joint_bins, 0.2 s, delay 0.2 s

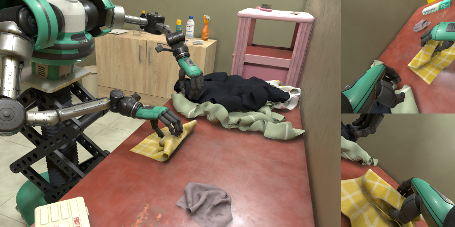R joints 22 40 -49 118 -36 -58 74, 539 -131 782, 62 -6 -78, 78 3 62, 46, tips 16 14 124, 21 76 126, 4 75 126, -12 72 122, -28 71 110. L joints 88 49 -86 110 60 -57 36, 535 86 856, -1 0 -100, -86 52 1, 30, tips 15 -25 124, 21 -69 125, 4 -69 125, -13 -70 122, -27 -72 109. Torso joints 197. Base. Camera 742 -926 1234, -24 88 -42, 96 28 5

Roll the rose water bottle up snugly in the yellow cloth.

127 129 128 131 132 127 125 83 127 119 130 128 135 129 128 133 128 128 135 128 128 134 128 128 128 128 128 128 128 128 78 128 128 128 128 128 128 128 128 128 128 128 128 128 128 128 128 128 128 128
